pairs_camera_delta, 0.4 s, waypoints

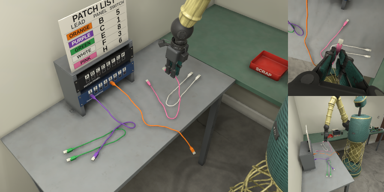R 125 -110 1261, -8 63 77, 70 -52 49, 12. Base. Camera 1029, -2 -70 -72

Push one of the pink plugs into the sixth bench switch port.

position x=-154 y=+34 z=+9 rotation rx=+0.0 ry=+0.3 rz=-0.1 grip=-12 | base forward=+0 left=+0 turn_left=+0.0
